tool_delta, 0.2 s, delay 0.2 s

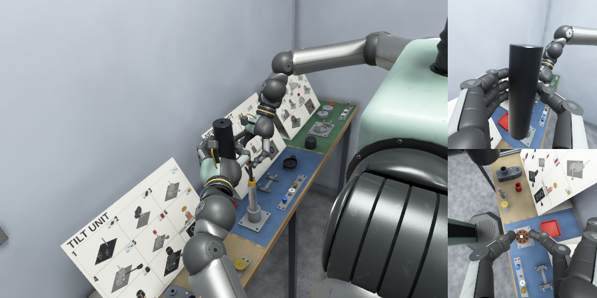R 15 562 781, -40 82 -41, -72 0 70, 21, tips 0 -21 145, 23 102 130, 0 18 147, -23 100 132. L -47 410 637, 7 0 100, 100 1 -7, 42, tips 0 31 144, 23 -28 146, 0 -29 146, -23 -29 146. Base. Camera 828, -6 54 84, 99 12 0

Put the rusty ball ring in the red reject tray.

R501500498500500500484t500503499i500495504m500496499r500499500 L501500500500500500485t500460482i500525491m500524493r500526491 B500500500
